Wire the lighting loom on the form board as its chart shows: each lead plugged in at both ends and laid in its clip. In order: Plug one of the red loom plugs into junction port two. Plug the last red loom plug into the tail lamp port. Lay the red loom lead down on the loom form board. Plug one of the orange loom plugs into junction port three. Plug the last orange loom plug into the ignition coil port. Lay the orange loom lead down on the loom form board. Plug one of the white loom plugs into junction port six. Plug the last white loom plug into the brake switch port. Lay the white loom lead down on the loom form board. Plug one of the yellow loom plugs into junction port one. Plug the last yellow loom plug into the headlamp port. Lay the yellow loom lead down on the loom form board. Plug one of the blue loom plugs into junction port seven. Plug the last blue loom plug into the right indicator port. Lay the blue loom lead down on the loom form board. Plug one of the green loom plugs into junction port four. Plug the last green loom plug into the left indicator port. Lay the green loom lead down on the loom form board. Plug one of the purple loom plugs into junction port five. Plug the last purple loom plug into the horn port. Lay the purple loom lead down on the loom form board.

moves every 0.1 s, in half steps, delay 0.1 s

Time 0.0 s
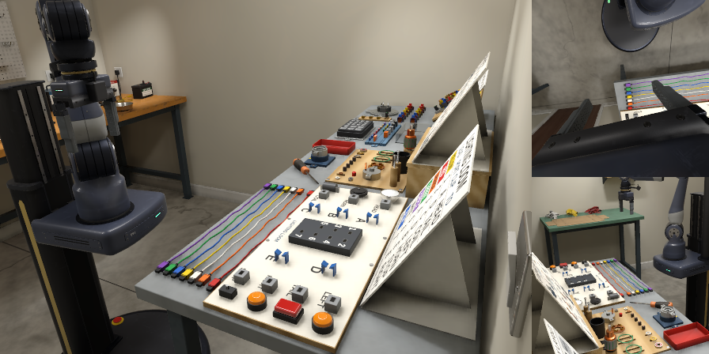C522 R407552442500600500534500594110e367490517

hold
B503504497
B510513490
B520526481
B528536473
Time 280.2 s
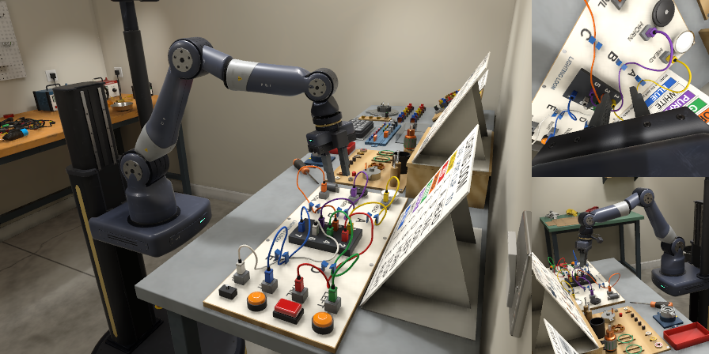C522 R538590473520598494583486554044e448517506

R471462505492466496540
R467464506490464497540
R464466506489464496540
R462464507491466495538
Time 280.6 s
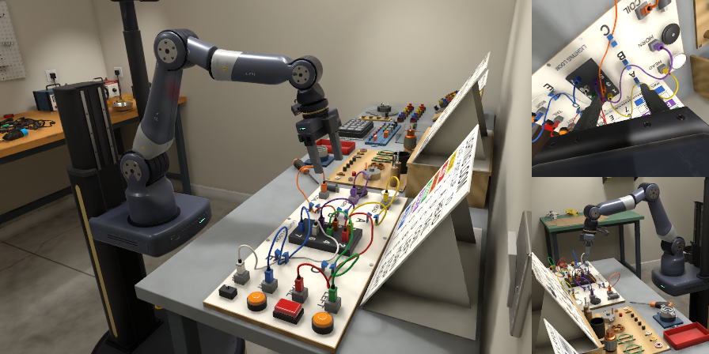C522 R531582474525597493564489576080e438511509

R462466507492466496500
R465466507492464496500
R465466507490464497500
R462468507490466497500
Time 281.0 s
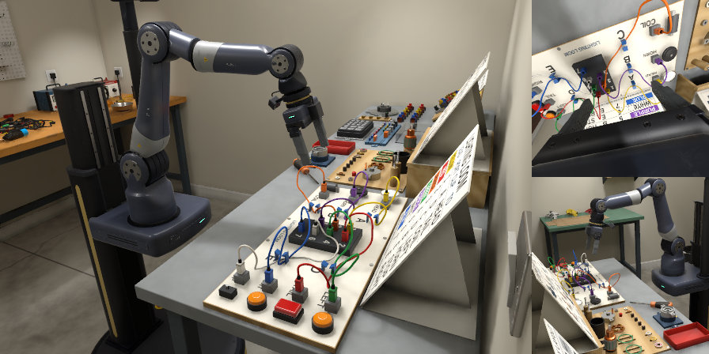C522 R524576476530595493545492589109e431508511

R462468507492466496500
R467470506492468496500
R474476505493474498500
R481482505496482498500
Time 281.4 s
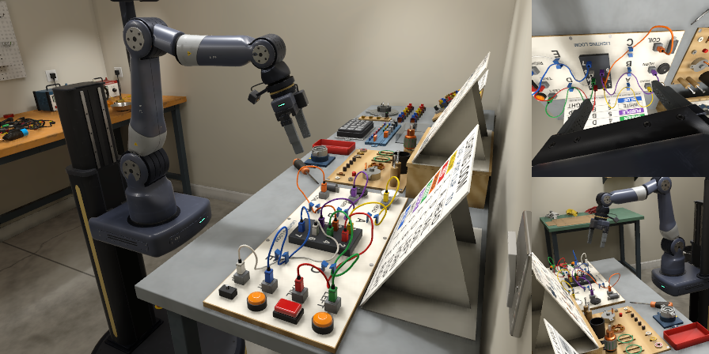C522 R516569477534594495519499598109e420504515

hold
hold
R499498498500500500500
hold
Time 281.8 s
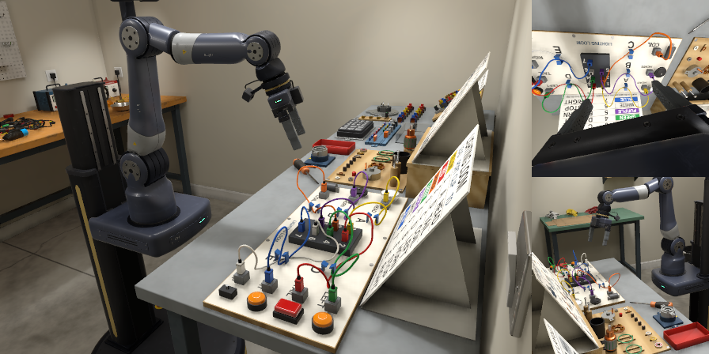C522 R515568478534594495516499599109e419504516

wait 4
R500502500
hold
hold
hold
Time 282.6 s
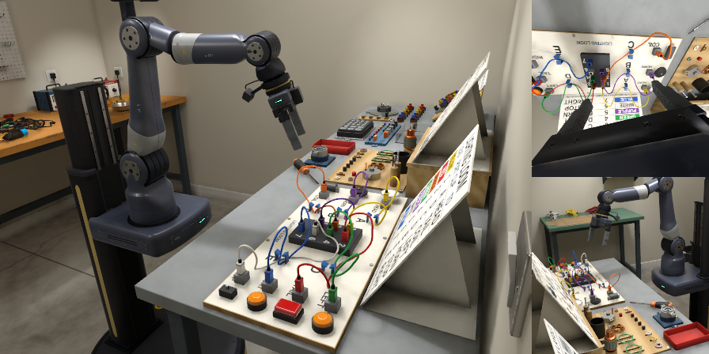C522 R515568478535594495516499599109e419504515

hold
hold
hold
hold
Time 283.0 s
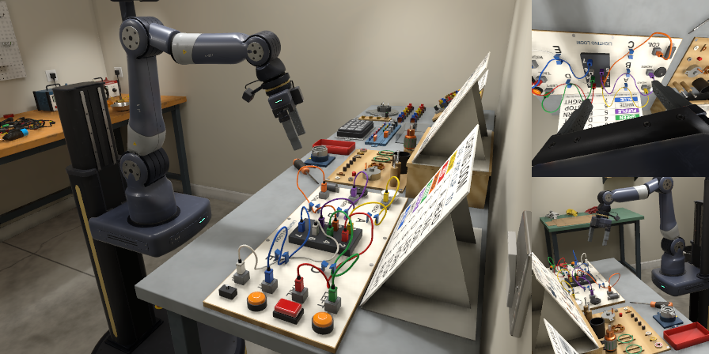C522 R515568478535594495516499599109e419504515

hold
hold
hold
hold
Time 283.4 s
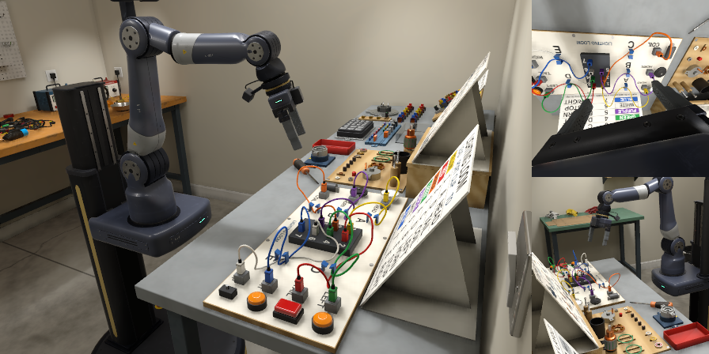C522 R515568478535594495516499599109e419504515

done
